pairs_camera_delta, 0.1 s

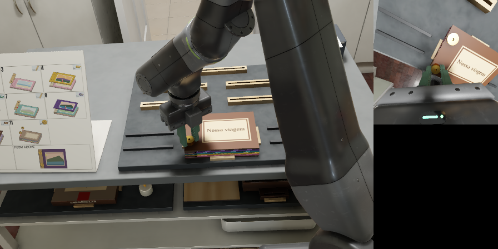R 6 33 889, 8 72 69, 86 -41 32, 22. Base. Camera 1586, -8 -72 -69

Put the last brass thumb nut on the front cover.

position x=+0 y=+0 z=+0 rotation rx=+0.7 ry=+5.1 rz=+5.1 grip=-22
